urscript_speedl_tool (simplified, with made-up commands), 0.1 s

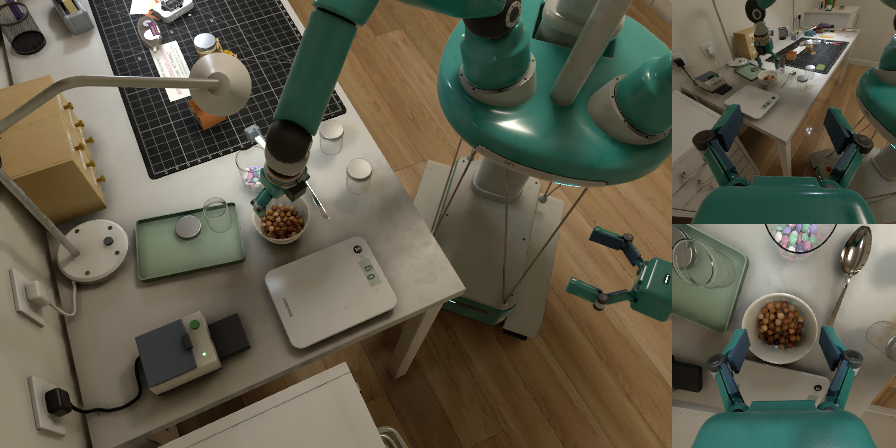R -99 877 547, -15 98 16, 75 1 66, 84. L 374 703 339, -83 18 53, 56 10 83, 96. Camera 1720, 1 87 49, 100 -1 0

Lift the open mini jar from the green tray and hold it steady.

right: speedl(in_tool([0.153, -0.116, 0.008, 0.72, 0.46, -1.73]), a=5)
right: rq_move(32)
left: speedl(in_tool([0.000, 0.000, 0.000, 0.00, 0.00, 0.00]), a=5)
left: rq_move(0)
